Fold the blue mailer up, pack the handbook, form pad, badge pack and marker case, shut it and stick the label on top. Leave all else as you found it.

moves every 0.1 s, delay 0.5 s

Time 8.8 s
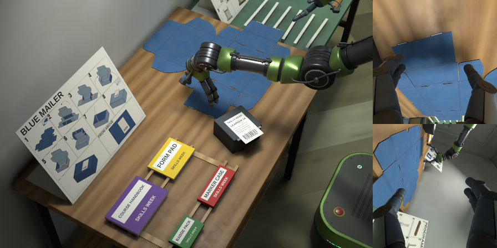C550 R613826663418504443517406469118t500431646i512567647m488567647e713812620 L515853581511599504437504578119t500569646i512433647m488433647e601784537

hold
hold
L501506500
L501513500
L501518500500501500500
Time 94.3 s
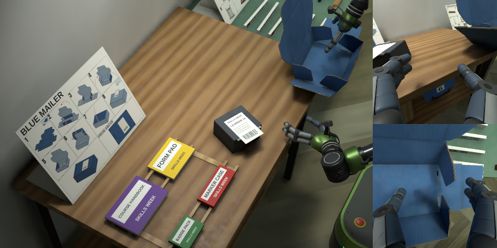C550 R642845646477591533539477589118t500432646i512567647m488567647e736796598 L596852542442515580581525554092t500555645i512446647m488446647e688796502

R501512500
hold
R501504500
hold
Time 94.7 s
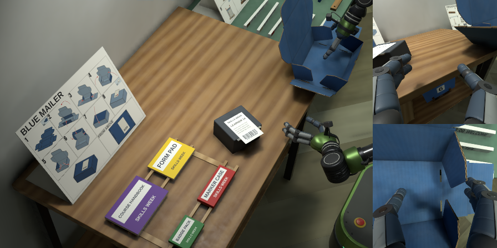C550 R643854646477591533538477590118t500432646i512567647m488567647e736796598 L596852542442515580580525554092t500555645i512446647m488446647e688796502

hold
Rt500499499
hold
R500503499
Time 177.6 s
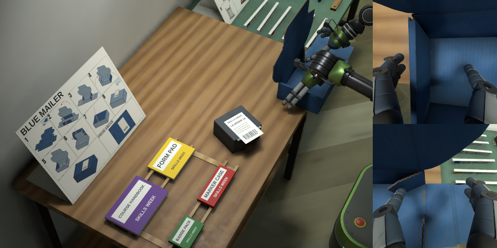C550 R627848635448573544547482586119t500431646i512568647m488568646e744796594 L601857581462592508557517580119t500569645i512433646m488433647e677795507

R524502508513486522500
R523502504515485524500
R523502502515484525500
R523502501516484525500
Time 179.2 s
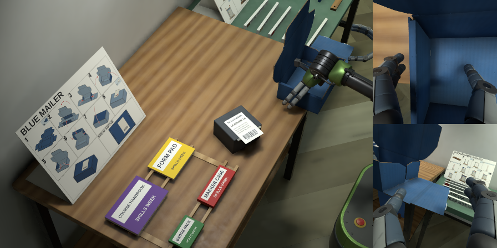C550 R665851642402496520520464591118t500432646i512568647m488568646e746795583 L601857581462592508557517581119t500569646i512433646m488433647e677795507

R485501510
hold
hold
hold
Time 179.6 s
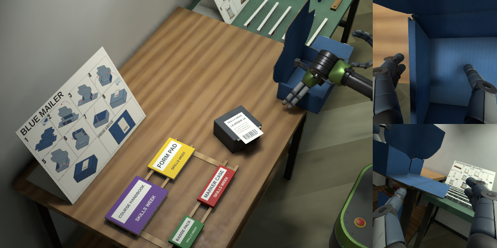C550 R666860645402482512518460590118t500432646i512568647m488568646e739795605 L601857581462592508557517580118t500568646i512433646m488433647e677795507

R499500501 Lt500503499
hold
hold
hold
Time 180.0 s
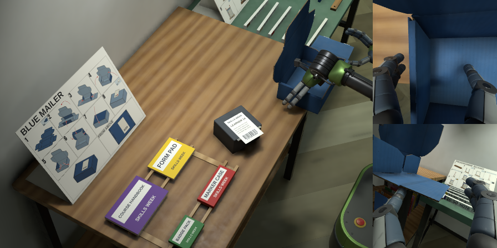C550 R662861648402483511518460590118t500432646i512568647m488568646e737795609 L601857581462592508557517580118t500568646i512433646m488433647e677795507

R499493501497499496500t500508500i500492500m500491500
R498485501494499491500t500511500i500489500m500488500
R497478499490500485500t500511500i500489500m500488500
R495474497488502481500t500511500i500489500m500488500
R494472494487503480500t500511500i500489500m500488500
R491472492486503479500t500511500i500489500m500488500
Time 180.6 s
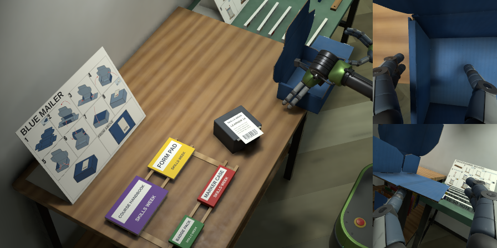C550 R661861649402483511517460590118t500432646i512568647m488567646e737795609 L601857581462592508557517580119t500569645i512433646m488433647e677795507

R488471490486503479500t500511500i500489500m500488500
R485470488486503479500t500511500i500489500m500488500
R481469486485503480500t500511500i500489500m500495500
R477470485484503480500t500505500i500495500m500495500
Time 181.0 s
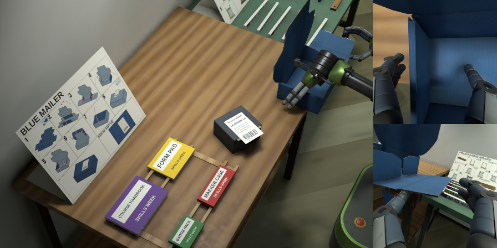C550 R660855648401500512511467594091t500445646i512554647m488552647e741796597 L601857581462592508557517580119t500569645i512433646m488433647e677795507

R474472483483502481500t500505500i500495500m500497500
R472475481482502481500t500505499i500496499m500494499
R471478477481502482500t500512498i500491499m500490499 Lt500502500
R470482474480502483500t500501500i500499500m500499500
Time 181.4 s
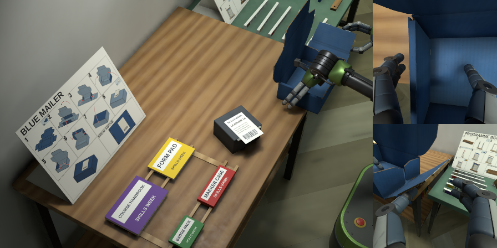C550 R656846645405527513508481598061t500460646i512539647m488537647e748795584 L601857581461592508557517580119t500569645i512433646m488433647e677795507

R470488473479501484500t500497501m500502501
R472494473479501485500t500493501
R475500475479501486500t500495500i500502500
R478506476478501486500t500496500
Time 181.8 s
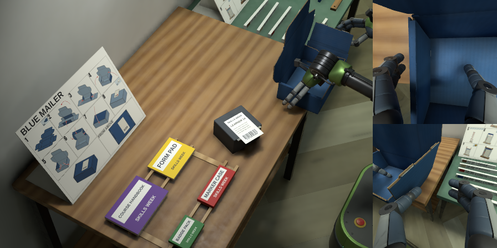C550 R649839640411546509508495600051t500465645i512534646m488533646e750795584 L601857581461592508557517581119t500569645i512433646m488433647e677795507

R480511478478501486500m500501500
R482515479478501486500t500495501
R485518481479501487500t500494501 Lt500503499
R488518485482501489500
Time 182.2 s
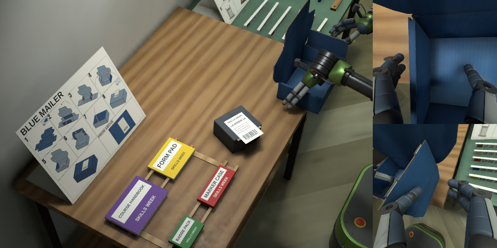C550 R640835632421561499511515598051t500466646i512533647m488533647e748796589 L601857581462592508557517580119t500568646i512433646m488433647e677795507

R492513490487501492500
R496508495
hold
Rt500500501
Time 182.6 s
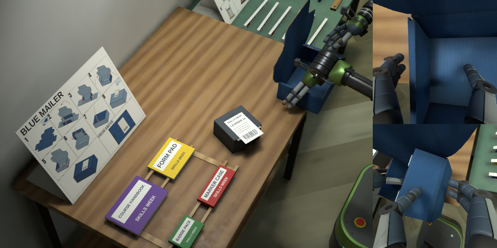C550 R634839624431571483516538591052t500465645i512534647m488534647e741796596 L601857581462592508557517580118t500568646i512433646m488433647e677795507

Rt500502500i500498500m500498500
Rt500507499i500495499m500495499
R499504500501500500500
R499520502503501500500 Lt500502500
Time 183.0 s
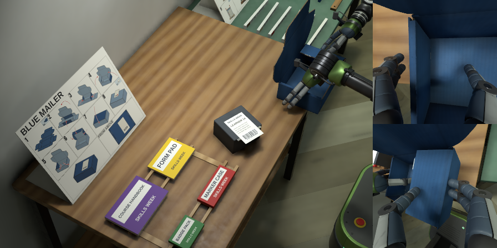C550 R632842621436573475520547586055t500461646i512534647m488534647e738796598 L601857581462592508557517580119t500569645i512433646m488433647e677795507

R498536504505503500500t500505499i500495499m500494499
R497537504510506499500t500505499m500495500
R495528503514508498500i500496500
R495516504515509498500m500497500
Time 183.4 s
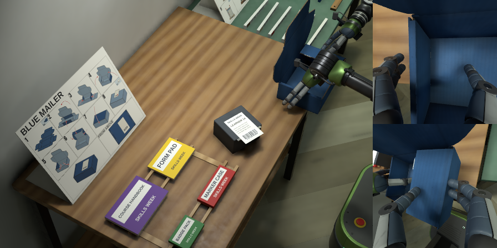C550 R632842621436573475520547586052t500464646i512533646m488533647e738796598 L601857581462592508557517581119t500569645i512433646m488433647e677795507

R495510505514508499500t500504500
R495507507510505502500t500506500i500497500m500497500
R495506509507503504500t500507500i500496500m500496500
R495505510504500506500t500507499i500495500m500495500
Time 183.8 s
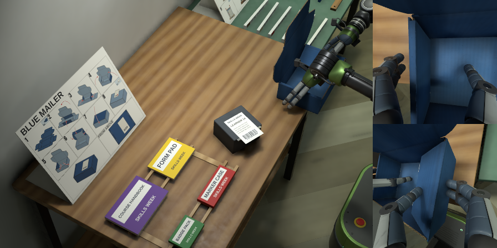C550 R631852622435575484524540588044t500467645i512529645m488528646e738796597 L601857581462592508557517581119t500569646i512433646m488433647e677795507

R495505511502498507500t500508498i500495499m500494499
R496503510500498506500t500509498i500494499m500494499 Lt500501500
Rt500510498i500494499m500494499
Rt500510498i500495499m500495499
